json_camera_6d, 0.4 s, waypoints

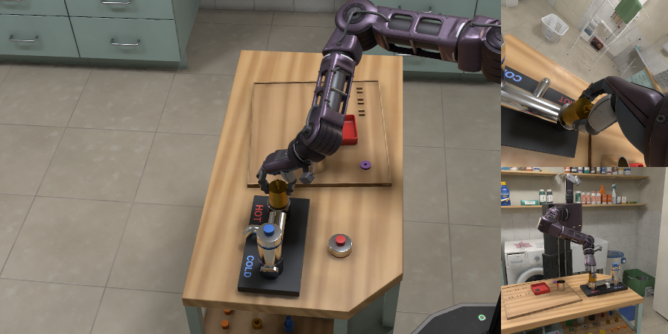R 60 49 1643, 6 70 71, -93 -23 30, 33, tips 10 16 104, 21 61 105, 6 62 105, -9 36 47, -18 35 43. Base. Camera 1319, -6 -70 -72
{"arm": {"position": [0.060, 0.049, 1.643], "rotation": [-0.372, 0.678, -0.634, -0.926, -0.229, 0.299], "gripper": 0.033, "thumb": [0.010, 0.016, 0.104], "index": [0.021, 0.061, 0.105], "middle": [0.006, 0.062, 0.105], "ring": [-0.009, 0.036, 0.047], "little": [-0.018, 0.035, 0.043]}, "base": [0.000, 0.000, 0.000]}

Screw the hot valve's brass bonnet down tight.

{"arm": {"position": [0.059, 0.049, 1.643], "rotation": [-0.487, 0.644, -0.590, -0.872, -0.312, 0.378], "gripper": 0.018, "thumb": [0.021, 0.054, 0.089], "index": [0.018, 0.040, 0.099], "middle": [0.004, 0.041, 0.097], "ring": [-0.009, 0.036, 0.047], "little": [-0.018, 0.035, 0.043]}, "base": [0.000, 0.000, 0.000]}
